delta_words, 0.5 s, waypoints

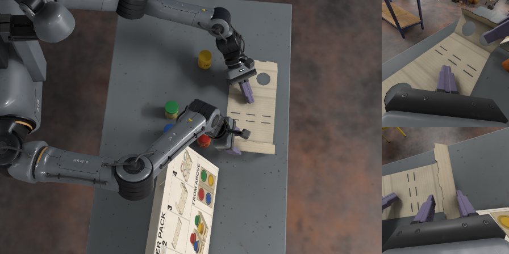R 192 1904 656, 47 88 -1, -11 5 -99, 53. L 244 1945 827, 37 55 -75, -90 1 -44, 0. Base. Camera 1965, 2 94 35, 100 -2 0

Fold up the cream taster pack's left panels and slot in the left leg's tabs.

R right 2 down 4 away 42 tipaway 8 tipright 3 close 1 L left 6 down 13 away 2 tipaway 1 tipleft 1 open 1 B500500500
